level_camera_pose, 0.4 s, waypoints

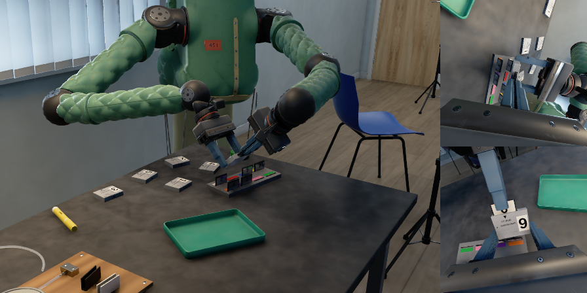R 47 510 1335, 51 71 -48, -68 0 -73, 64. L 86 470 1308, -50 72 49, -53 -70 48, 2. Camera 615, 1 33 94, 100 -3 0
R512627584551571452432500427064 L521618577450572549447430548002

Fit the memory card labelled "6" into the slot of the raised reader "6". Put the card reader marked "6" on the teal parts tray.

R512627584552570452432500427054 L522616576450571549447430548000
